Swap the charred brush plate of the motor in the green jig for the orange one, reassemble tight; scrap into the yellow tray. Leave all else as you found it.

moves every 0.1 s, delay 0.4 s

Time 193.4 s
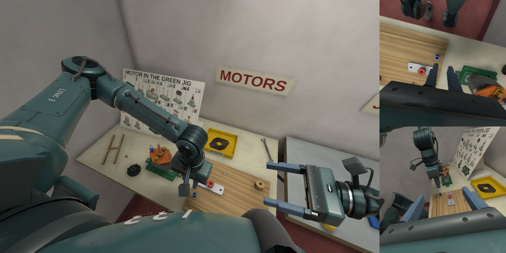C544 R554594294414531540542500591092e635562206 L509626304499600499409500542023e442544334 E524544

hold
hold
L499506500
L499511500
L499511500
L500508500
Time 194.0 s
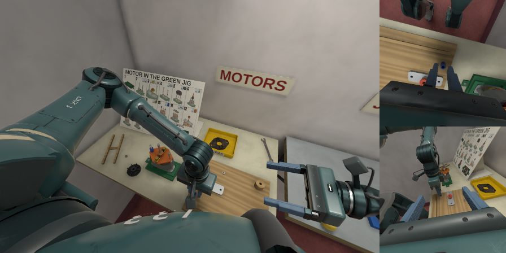C544 R555594294414531540542500591092e635562206 L511634302500600499409500542023e449551335 E524544

L500505500
hold
hold
L500499500501500500477
hold
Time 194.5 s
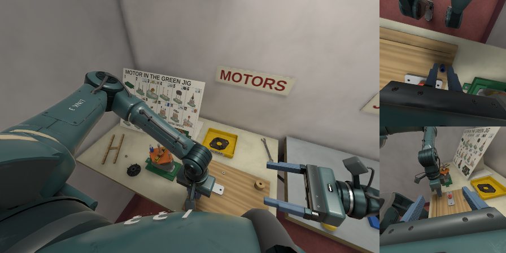C544 R555594294414531540542500591092e635562206 L511638302500600499409500542023e449554334 E524544

L500500500
hold
L500499500
L500491500
L498481502
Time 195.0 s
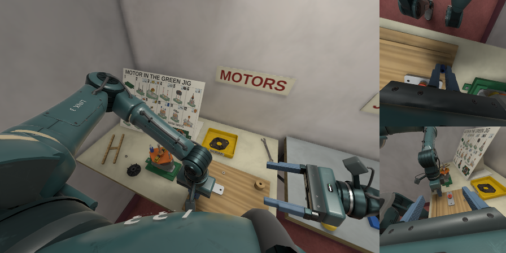C544 R555594294414531540542500591092e635562206 L511638302500600500409500542013e450554334 E524544

L493471508e485478501
L487463515e475472499
Re500501499 L481463522e465473495
L476466527e461476490
Re501496501 L475467529
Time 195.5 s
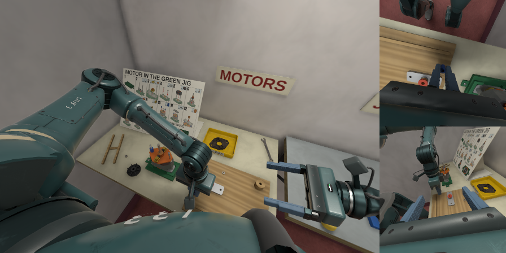C544 R554594294414531540542500591092e635562206 L511634302500600500409500542013e448552335 E524544

L475468528
L475468528
L476471526
L481480523
L485493517
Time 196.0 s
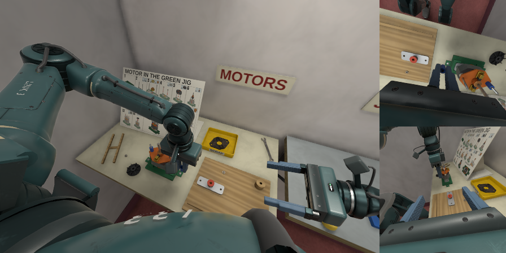C544 R554593294414531540542500591092e635562206 L499613316500600500409500542013e430538331 E524544

L491506510
L496514505500500500500
L499511502
hold
L500501500
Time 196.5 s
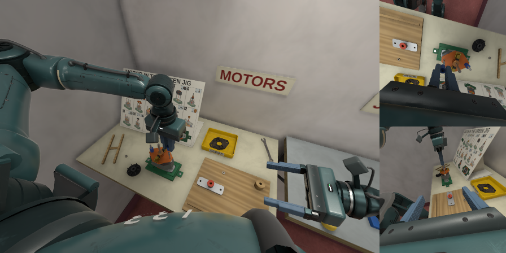C544 R555594294414531540542500591092e635561206 L488603328500600500409500542013e415534323 E524544

hold
hold
hold
L501502499
L502505498
L501510499
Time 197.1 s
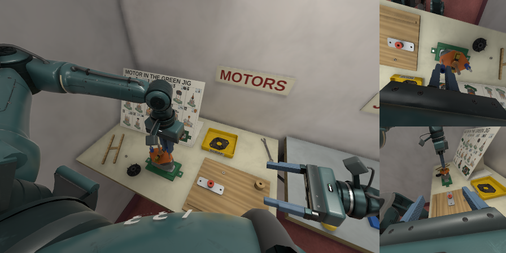C544 R555594294414531540542500591092e635561206 L487607329500600500409500542013e414535323 E524544

L500514500
L500517500
L500519500
L500516500
L500511500
L500506500
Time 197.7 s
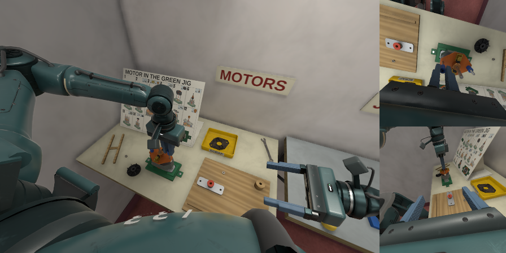C544 R555594294414531540542500591092e635561206 L488611328500600500409500542013e415537324 E524544

L500502500
hold
hold
L500501500
L500500500500500500510
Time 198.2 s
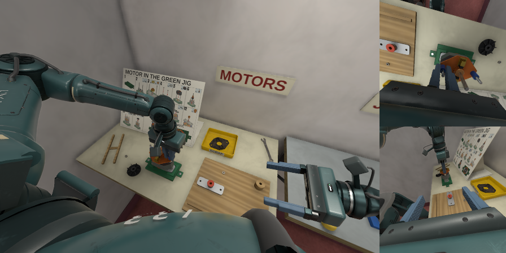C544 R555594294414531540542500591092e635561206 L488618328500600500409500542013e416540325 E524544

hold
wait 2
L500498500
L500489500
L500479500500500500540
L500467500500500500540e496485496
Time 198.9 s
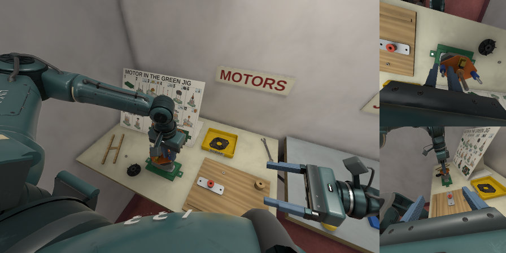C544 R554594294414531540542500591092e635561206 L488618328500600500409500542023e416540325 E524544

L502461499500500500540
L510470496500500500540
L519485491499500501540
L531503487499500501540
L539516483500500500540
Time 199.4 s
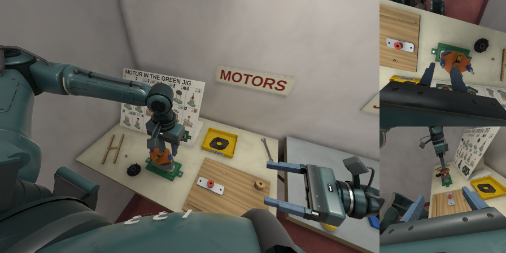C544 R555594294414531540542500591092e635561206 L488607328500600500409500542042e415536323 E524544

L541525481500500500536e550504519
L539529482e549509516
L539531483e550515512
L538532483
L534536484
